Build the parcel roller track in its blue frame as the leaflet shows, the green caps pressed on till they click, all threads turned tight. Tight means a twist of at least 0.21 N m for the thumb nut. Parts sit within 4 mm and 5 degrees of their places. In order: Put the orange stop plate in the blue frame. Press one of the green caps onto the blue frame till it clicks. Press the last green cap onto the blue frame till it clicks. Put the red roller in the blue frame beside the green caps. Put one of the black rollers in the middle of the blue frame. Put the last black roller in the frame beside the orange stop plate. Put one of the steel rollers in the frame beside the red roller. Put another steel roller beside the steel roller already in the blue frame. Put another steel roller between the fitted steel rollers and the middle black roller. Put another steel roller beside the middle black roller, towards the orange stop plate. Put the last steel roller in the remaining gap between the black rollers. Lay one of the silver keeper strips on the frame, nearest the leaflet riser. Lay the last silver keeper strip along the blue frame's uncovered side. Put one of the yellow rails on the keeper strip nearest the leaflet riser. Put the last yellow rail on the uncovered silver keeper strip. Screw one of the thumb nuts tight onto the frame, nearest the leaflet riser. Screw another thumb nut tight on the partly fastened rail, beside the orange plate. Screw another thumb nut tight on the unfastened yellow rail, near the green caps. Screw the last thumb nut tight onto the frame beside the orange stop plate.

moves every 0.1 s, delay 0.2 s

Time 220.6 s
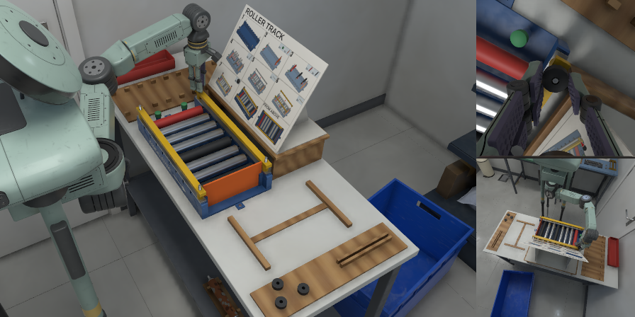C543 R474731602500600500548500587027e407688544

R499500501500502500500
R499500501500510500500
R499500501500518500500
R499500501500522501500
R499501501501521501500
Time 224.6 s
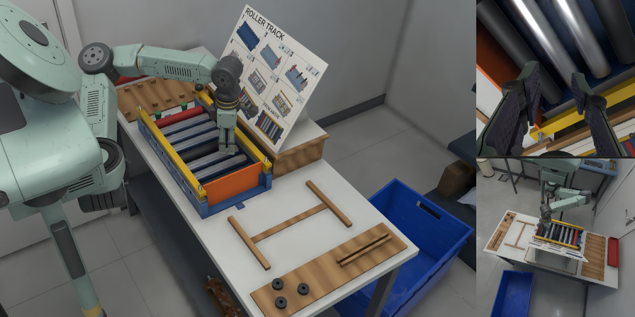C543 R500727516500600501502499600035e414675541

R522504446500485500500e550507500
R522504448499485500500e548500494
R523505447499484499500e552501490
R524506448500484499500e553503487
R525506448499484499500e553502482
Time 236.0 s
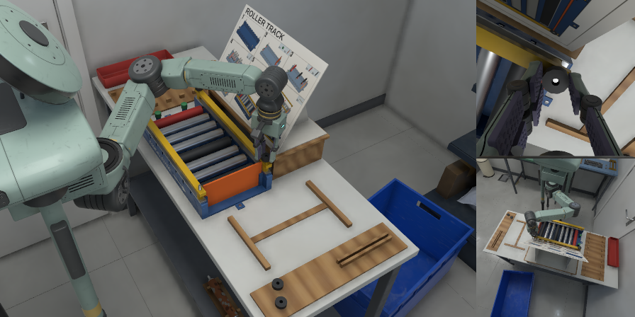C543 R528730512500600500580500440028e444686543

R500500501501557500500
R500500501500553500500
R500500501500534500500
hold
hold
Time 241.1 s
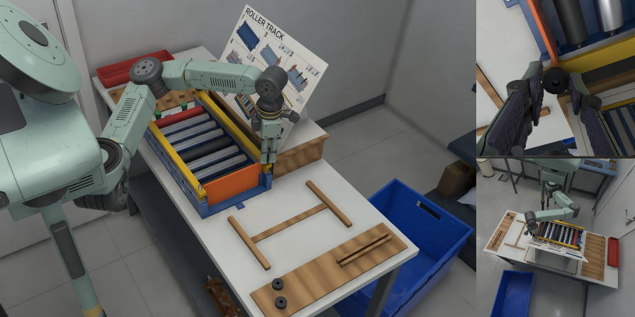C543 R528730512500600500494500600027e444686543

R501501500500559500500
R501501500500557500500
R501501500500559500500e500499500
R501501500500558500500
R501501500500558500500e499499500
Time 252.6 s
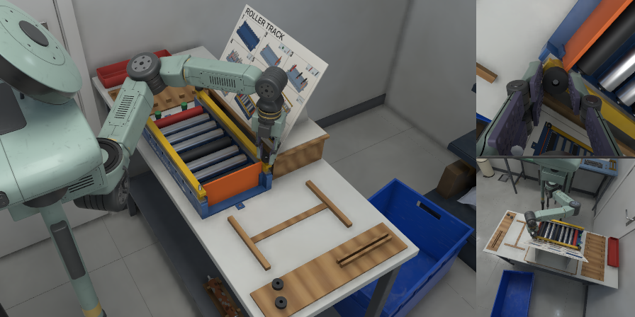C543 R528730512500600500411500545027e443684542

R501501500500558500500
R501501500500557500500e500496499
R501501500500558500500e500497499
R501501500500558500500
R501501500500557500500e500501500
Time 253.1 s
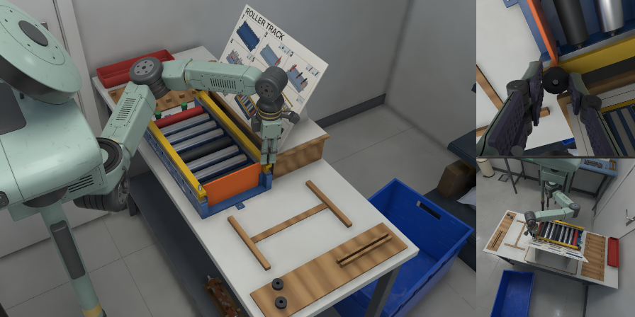C543 R528730512500600500494500600027e444686543

R501501500500558500500e498498500
R501501500500558500500
R501501500500558500500e501500500
R501501500500559500500e498497500
R501501500500558500500
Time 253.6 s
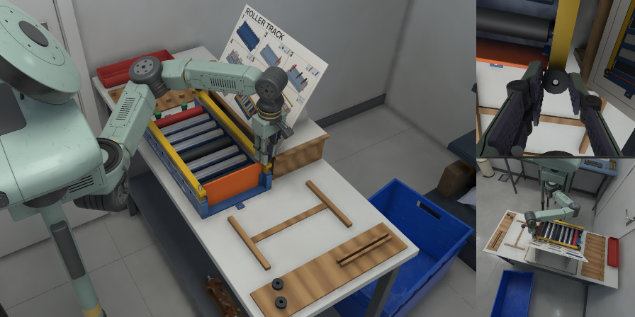C543 R528731512500600500582500557027e444687543

R501501500500557500500e500497499
R500501500500558500500
R500501500500559500500e500504501
R500500500500558500500e501498499
R500501500500558500500e500497499
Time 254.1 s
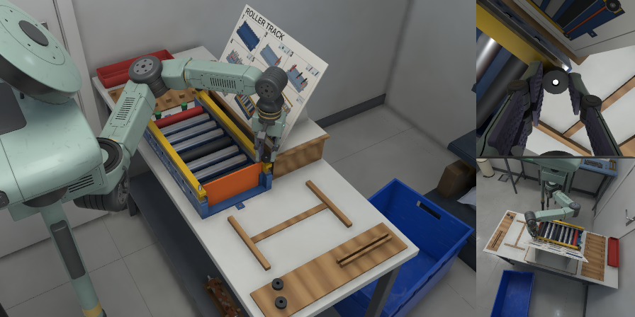C543 R528731512500600500591500458027e444686543

R500501500500558500500
R500501500500558500500
R500501500500554500500
R500500500500535500500
hold
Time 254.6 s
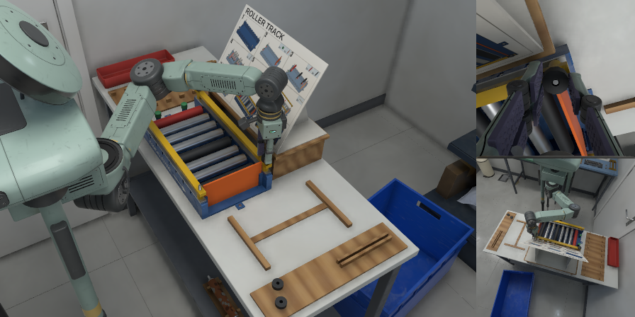C543 R528731512500600500509500400027e445689543

hold
hold
R500500500500477500510
R500500500500454500507
R500499500500443500500
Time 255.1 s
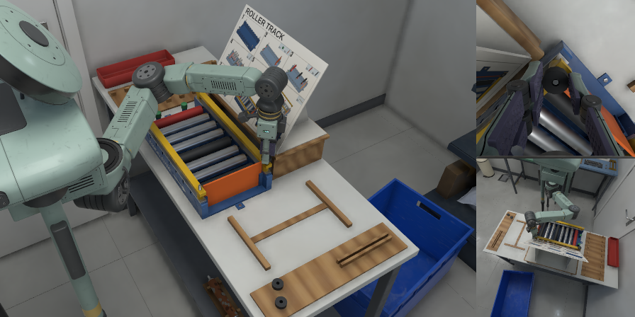C543 R528731512500600500479500402027e446691544

R500498500500442500500
R500498500500441500500
R500498500500442500500e495480495
R500498500500441500500
R500499500500441500500
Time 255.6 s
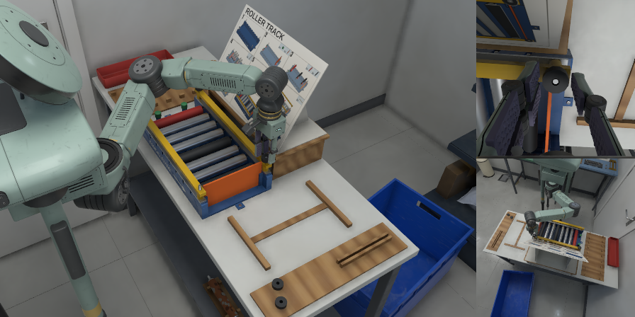C543 R528730512500600500565500424034e444684542

R500500500500443499500
R500500500500443499500e498498500
R500499500500442500500
R500500500499442500500e501503501
R500500500500441500500e499500500
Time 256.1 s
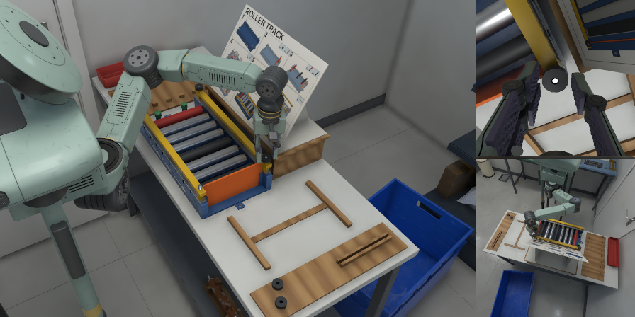C543 R528730512500600501598500518034e442677540

R500501500500441500500e500505502
R500500501500442500500e500500500
R500500500500442500500e499497499
R500500500500442500500e500500500
R500500500500443500500e499499500
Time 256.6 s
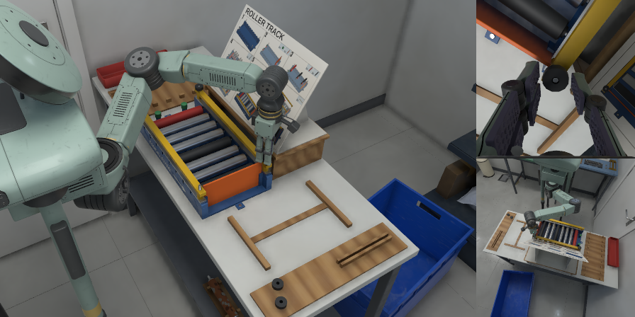C543 R528730512500600500534500594034e442677540

R500500500500442500500e500503501
R500500500500441500500e499499500
R500500500500442500500e500502501
R500500500500441500500e500499500
R500500500500441500500e500498499
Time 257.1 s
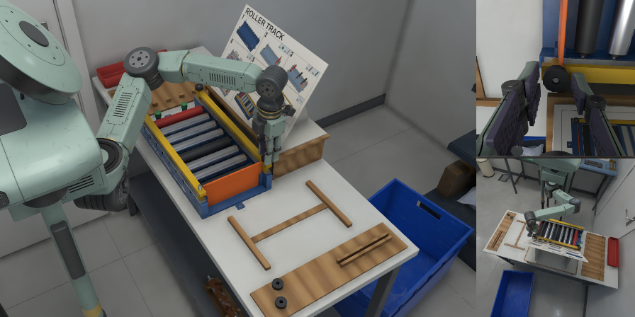C543 R528730512500600500437500577034e442677540

R500500500500442500500e500501500
R500501500500442500500
R500502500500441500500e501503501
R500502500500443500500e501502501
R500503500500450500481
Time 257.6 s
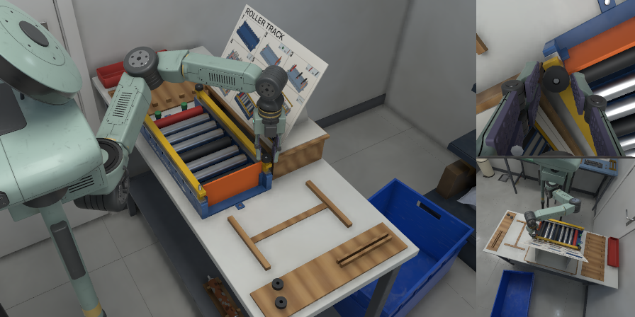C543 R528730512500600500401500483034e442676540

R500501500500487500500
R500500499500527500500
R500500500500550500500
R500501501500554500500
R500501501500554500500e505519505
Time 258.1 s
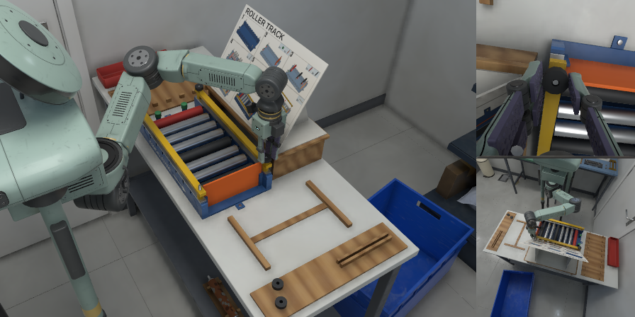C543 R528731512500600500417500444028e442677540

R500501501500555500500
R500501501500555500500
R501501501500554500500
R501501500500553500500e502501500
R501500501500554500500
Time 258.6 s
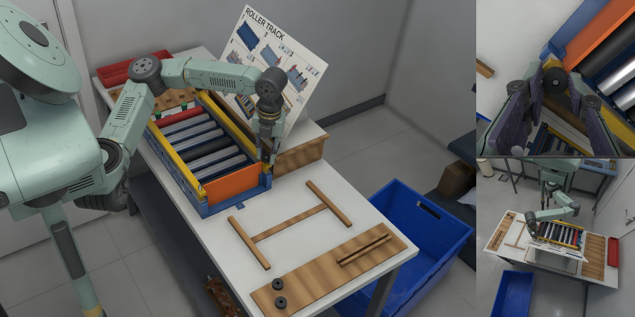C543 R528731512500600500407500537027e444685542

R501501501500554500500
R501501501500555500500e501498499
R501501500500554500500
R501501500500554500500e501501500
R501501500500555500500e499496499
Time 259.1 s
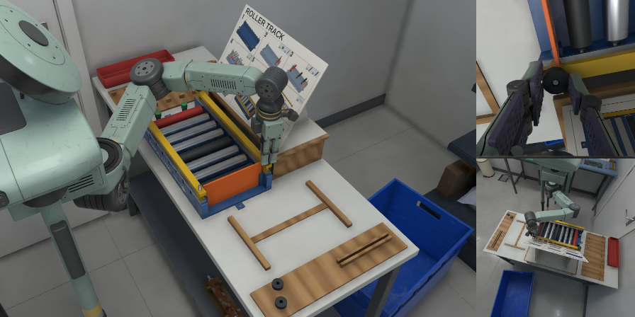C543 R528731512500600500477500597027e445687543

R501501500500554500500
R501501500500553500500
R501500500500554500500e500500500
R501500500500555500500e498494499
R501501500500554500500
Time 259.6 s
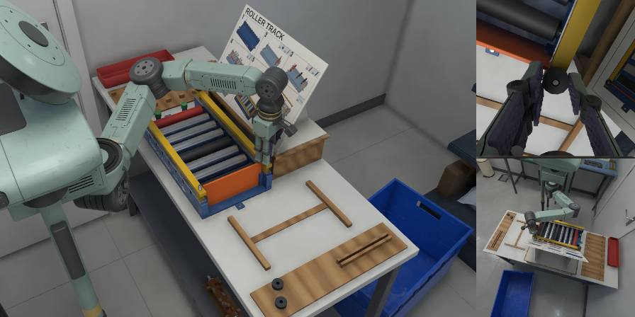C543 R528731512500600500567500574027e445688543

R501501500500549500500e500503501
R500501500500546500500e498495499
R500500500500536500500
R500500500500525500500
R500500500500514500500
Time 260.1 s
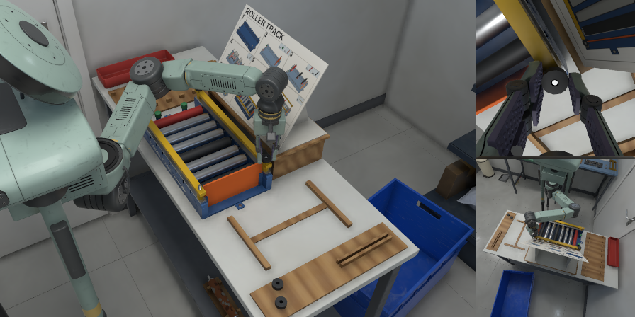C543 R528731512500600500600500494028e444686543

R500500501500506500500
hold
hold
R500500501500509500500
R500500501500518500500
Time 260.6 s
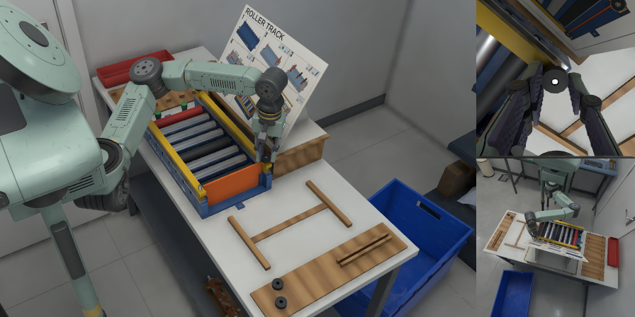C543 R528731512500600500595500470027e444687543

R500500501501523500500
R501500501501521500500e500496499
R501500502501513500500
R501500501500506500500
hold
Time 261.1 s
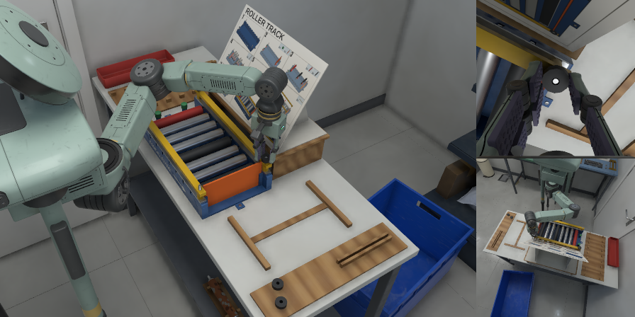C543 R528731512500600500584500446028e445688543

hold
R501500500500501499510
R501500500500500499506
R500500500500500500500
hold
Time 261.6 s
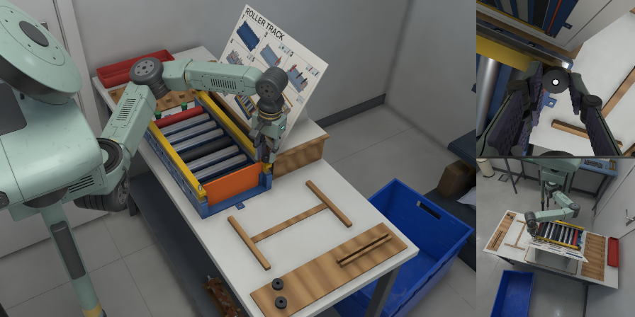C543 R528731512500600500581500442028e445687543

R500500500
hold
hold
R500489495500498500500
R500479489500495500503
R501482476500490500500
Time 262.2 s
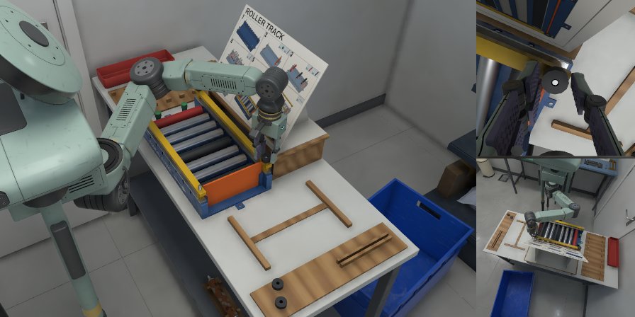C543 R528731512500600500582500442034e445687543

R502493465500485500500
R502502457500482500500
R502505455500480500500
R501507455500480500500e517486489
R502507455500480500500e519486487
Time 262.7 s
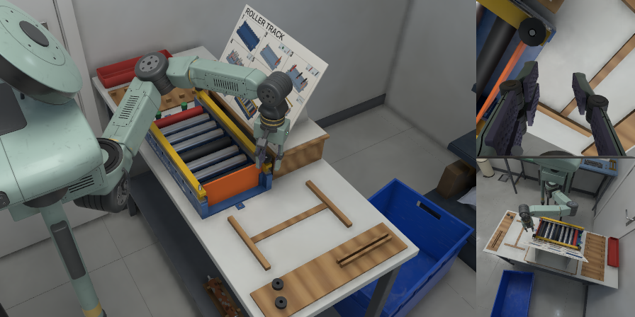C543 R529726496500600500593500463037e450681539

R502507455499481500500e521490487
R502507455499481500500e526504489
R502507455499480500500e528505488
R502508455500480500500e528501485
R502507456500481500500e530505484
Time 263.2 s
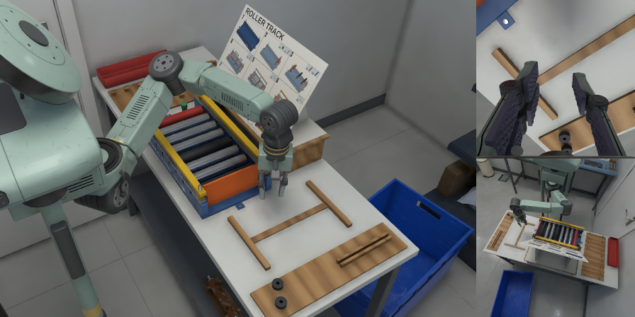C543 R530729475500600500600500493037e461676533

R501507454500481499500e530506482
R502507454499480499500
R502507456499480500500e528502477
R502507455499480500500e531508476
R502508456500481500500e529504473
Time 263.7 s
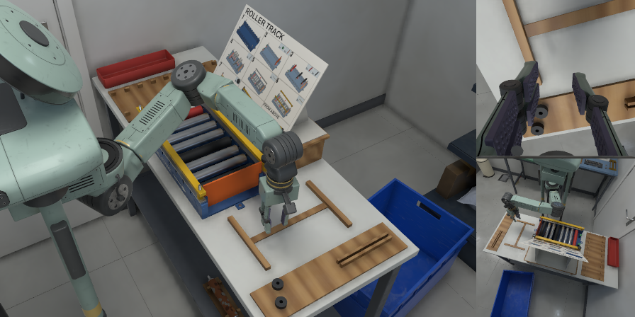C543 R531733449500600500595500532037e476677524

R502510456500481500500e525498471
R501512458500482500500e522497471
R501518465499485499500
R501523473499488499500
R501523485499493500500
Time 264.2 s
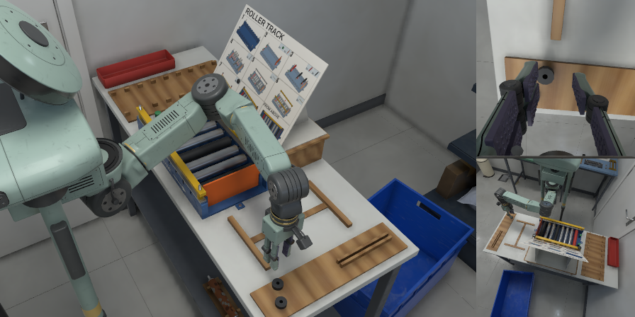C543 R532738427499600500579500562037e490678509

R500518494
R500510499
hold
hold
hold
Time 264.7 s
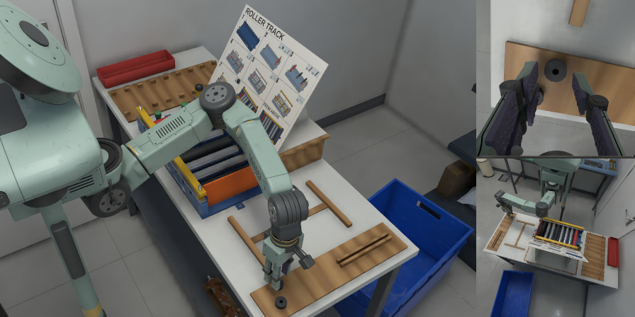C543 R532747421500600500573500568037e495681504

R500508501
R500515501
R500517500
R500513500
R500509500
R500506500
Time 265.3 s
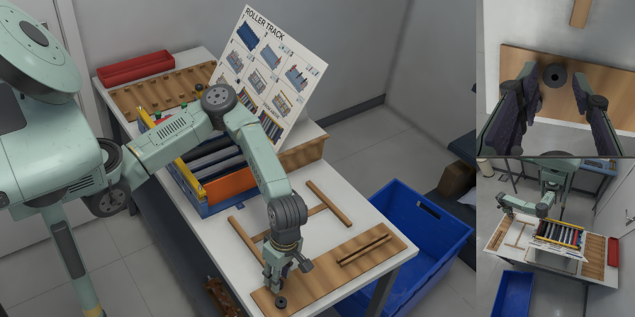C543 R532752421500600500573501568037e496683504

hold
R500501500
R500500500500500499480
hold
hold
